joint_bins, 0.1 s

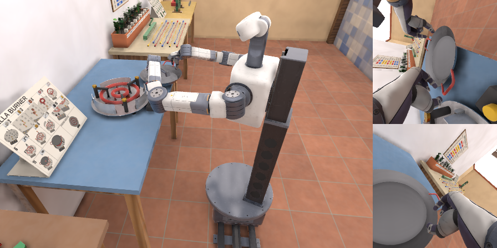R joints 64 44 -55 106 19 -102 70, 631 -303 103, 21 -23 -95, 79 -53 30, 22, tips 15 22 124, 15 73 126, 6 44 74, -10 40 66, -21 39 60. L joints 82 10 -75 70 66 -53 -31, 698 -82 94, 54 8 -84, -15 99 0, 13, tips 15 -27 124, 15 -67 125, 6 -44 74, -10 -40 66, -21 -39 59. Torso joints 558. Base. Camera -112 1050 819, 34 -70 -63, -90 -43 -1

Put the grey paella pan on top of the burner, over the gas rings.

129 126 131 118 128 129 131 44 129 130 127 129 124 127 128 128 128 128 128 128 128 128 127 128 128 128 128 128 128 128 34 128 128 128 128 128 128 128 128 128 128 128 128 128 128 128 128 128 128 128
